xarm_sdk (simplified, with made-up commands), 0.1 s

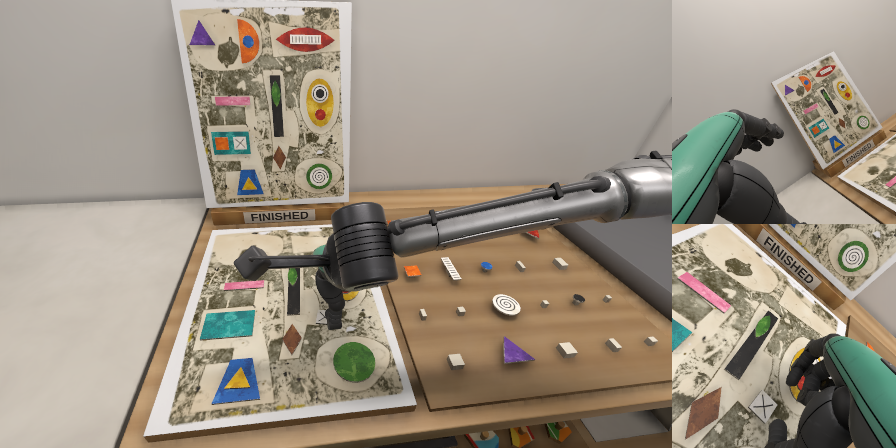R 477 -60 49, -1 1 -100, 100 0 -1, 21, tips 16 20 108, 17 69 106, 6 44 73, -10 40 66, -22 39 59. L 355 362 303, 49 -45 -75, -72 26 -64, 96, tips 15 12 123, 21 -106 124, 4 -106 125, -13 -107 122, -28 -104 102. Base. Head -9 26. Camera 166 -14 423, 80 -14 -58, -15 -99 3
right.set_servo_cartesian([477.0, -60.1, 49.0, -179.5, -0.3, 89.9])
right.set_gripper_position(190)
right.move_thumb(15.6, 19.8, 107.6)
right.move_index(17.2, 68.8, 106.3)
right.move_middle(6.2, 43.7, 73.2)
right.move_ring(-9.8, 40.1, 65.6)
right.move_little(-21.6, 39.4, 58.8)
left.set_servo_cartesian([355.2, 362.4, 303.5, -139.5, -11.3, -119.4])
left.set_gripper_position(850)
left.move_thumb(15.1, 12.0, 123.1)
left.move_index(21.1, -105.7, 124.2)
left.move_middle(4.0, -106.2, 125.3)
left.move_ring(-12.5, -106.9, 121.5)
left.move_little(-28.1, -104.4, 102.2)
base.move(0.0, 0.0, 0.0)
head.move(-8.9, 26.0)

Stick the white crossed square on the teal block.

right.set_servo_cartesian([477.5, -58.1, 42.7, -179.5, -0.3, 86.9])
right.set_gripper_position(143)
right.move_thumb(16.6, 24.8, 105.6)
right.move_index(17.2, 64.8, 106.3)
right.move_middle(6.1, 43.7, 75.0)
right.move_ring(-9.8, 40.1, 64.6)
right.move_little(-21.4, 39.4, 59.0)
left.set_servo_cartesian([355.3, 362.5, 303.4, -139.5, -11.3, -119.4])
